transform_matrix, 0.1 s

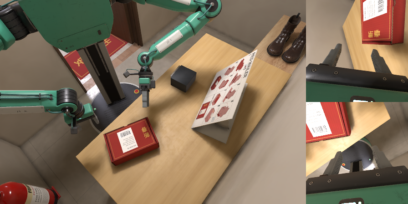R 482 -142 213, 0 0 -100, -5 -100 0, 70. L 504 135 204, 76 -39 -52, -46 24 -85, 70. Base. Camera 952 31 994, -49 15 -86, 42 91 -8
right matrix: 0.999 -0.048 -0.001 0.482 -0.048 -0.999 -0.005 -0.142 -0.001 0.005 -1.000 0.213; gripper: 0.070
left matrix: -0.456 -0.465 0.759 0.504 -0.890 0.239 -0.388 0.135 -0.001 -0.852 -0.523 0.204; gripper: 0.070
base: 0.000 0.000 0.000

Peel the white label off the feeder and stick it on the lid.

done
